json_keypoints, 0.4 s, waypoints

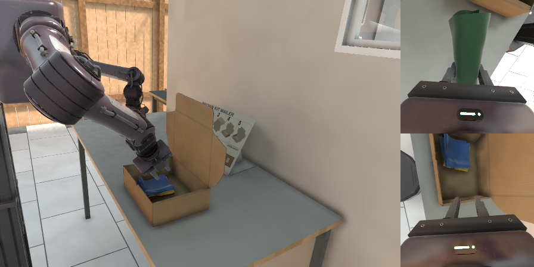R 379 -210 1000, 47 37 -80, 85 4 52, 36. L 421 248 965, 1 0 -100, -96 -27 -1, 47. Base. Camera 54 -1011 1461, 47 81 -34, 87 -48 6
{"right": {"points": [323.0, -254.3, 1096.1, 355.6, -211.1, 985.5, 403.1, -208.8, 1014.4]}, "left": {"points": [419.8, 247.6, 1084.6, 388.2, 238.6, 964.4, 453.0, 257.0, 964.9]}, "base": [0.0, 0.0, 0.000]}

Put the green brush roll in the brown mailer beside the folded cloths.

{"right": {"points": [322.8, -254.4, 1096.2, 355.5, -211.2, 985.6, 403.0, -208.9, 1014.6]}, "left": {"points": [412.5, 218.6, 1095.8, 385.9, 203.7, 975.7, 440.3, 232.6, 975.9]}}
